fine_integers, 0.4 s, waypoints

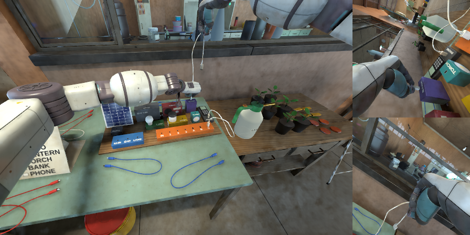R 978 -14 473, 28 9 -95, 89 33 30, 0, tips 24 49 134, 28 65 136, 9 56 79. L 948 13 142, 63 6 -77, -39 89 -25, 0, tips 19 -50 153, 25 -69 156, 9 -55 85. Base. Camera 230 11 575, 75 10 -66, 14 -99 0
97795,-1397,47327,16797,24122,3584,0,2403,4861,13425,2774,6476,13580,891,5570,7944,94774,1322,14245,-6059,23809,-1320,0,1889,-5025,15264,2473,-6946,15568,880,-5465,8504,0,0,0

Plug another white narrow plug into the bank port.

98015,-1379,47174,16808,24134,3568,25,2510,5428,13149,2867,5985,13315,893,5496,7952,94895,1692,13073,-6252,23761,-1577,0,2199,-5466,15143,2606,-6177,15326,883,-5467,8460,0,15,6
